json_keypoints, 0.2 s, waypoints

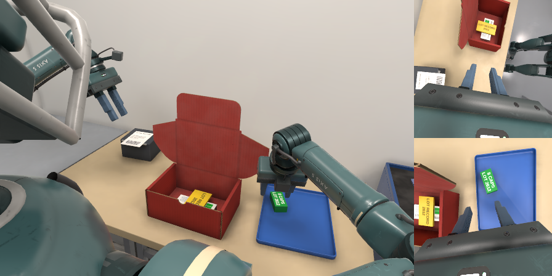R 570 -208 107, 41 13 -90, 28 -96 -1, 52. L 532 239 258, 1 -49 -87, -100 -1 -1, 31. Base. Camera -77 -280 561, 83 34 -44, 39 -92 2
{"right": {"points": [520.5, -223.0, 215.5, 559.5, -173.1, 107.4, 579.7, -242.1, 106.8]}, "left": {"points": [530.2, 297.6, 362.7, 506.5, 238.6, 257.8, 557.1, 239.2, 258.3]}, "base": [0.0, 0.0, 0.000]}

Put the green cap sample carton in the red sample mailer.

{"right": {"points": [562.8, -250.0, 193.8, 595.3, -196.8, 85.1, 623.6, -262.8, 85.0]}, "left": {"points": [530.5, 298.5, 362.9, 506.7, 239.6, 258.0, 557.2, 240.1, 258.5]}, "base": [0.1, -0.2, 0.000]}
